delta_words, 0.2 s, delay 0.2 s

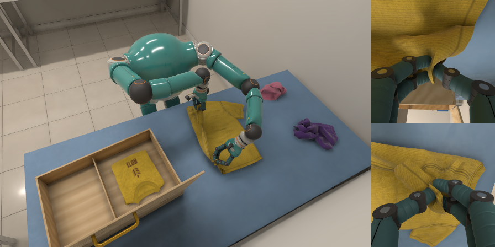R 122 895 733, 4 100 0, -48 2 88, 0, tips 0 -4 142, 12 8 145, -12 6 144. L 210 958 455, -55 81 -21, 35 -1 -94, 0, tips 0 8 142, 12 -9 145, -12 -9 144. Base. Camera 1030, 4 82 57, 100 -5 0

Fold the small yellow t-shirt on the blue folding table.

R right 38 down 14 away 14 tipnear 1 cw 4 tipleft 2t500519488i500481491m500483491 L right 17 down 5 away 5 tipnear 3 tipleft 8t500479488i500518492m500518491 B500500500
